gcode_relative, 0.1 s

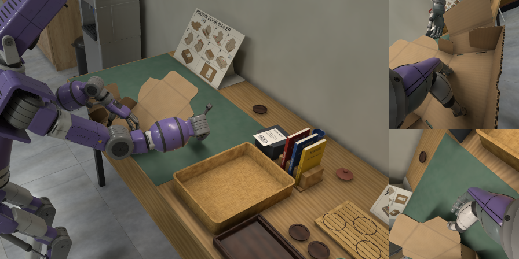R 684 -198 901, 10 96 -25, 56 -26 -78, 26, tips 15 27 124, 21 67 125, 4 67 126, -12 68 121. L 463 13 817, 2 -1 -100, -72 70 -2, 96, tips 16 8 122, 21 -106 124, 4 -107 125, -13 -107 122. Base. Camera -107 -1296 1894, 47 64 -60, 82 -57 4

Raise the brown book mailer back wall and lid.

T1 G91 G1 X0.0 Y0.0 Z0.0 A0.0 B0.0 C0.0 S25.7
